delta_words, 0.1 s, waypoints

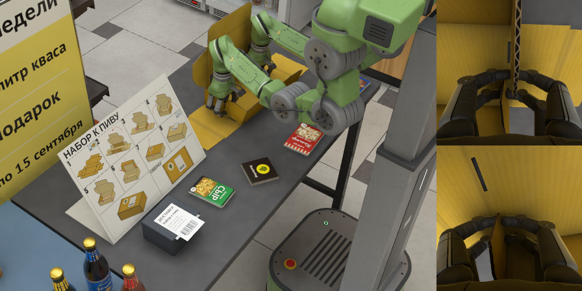R 137 1300 1673, -6 99 9, -80 0 -60, 0, tips 18 -21 126, 18 -5 126, -18 -2 129, -18 -18 128. L 18 1284 1477, 0 100 1, -65 0 -76, 0, tips 19 10 130, 18 -4 129, -18 -16 128, -18 1 128. Base. Camera 1298, 0 70 71, 100 0 0

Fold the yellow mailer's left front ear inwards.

R right 3 down 13 tipaway 0t500504501i500494497m500492496r500506498 L left 1 down 25 away 1 tipaway 0t500494497i500508495m500507497r500494497 B501500500
